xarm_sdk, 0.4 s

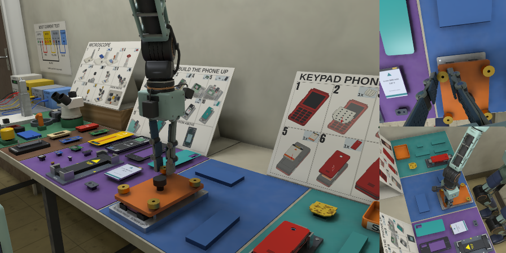R 501 77 65, -1 0 -100, 15 -99 0, 25. Base. Camera 11 -464 366, 71 65 -27, 67 -74 -3
arm.set_servo_cartesian([500.7, 77.3, 64.8, -180.0, 0.3, 8.5])
arm.set_gripper_position(152)
base.move(0.0, 0.0, 0.0)

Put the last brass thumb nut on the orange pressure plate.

arm.set_servo_cartesian([500.6, 77.2, 64.8, -180.4, 0.0, -35.6])
arm.set_gripper_position(2)
base.move(-0.1, 0.0, 0.0)
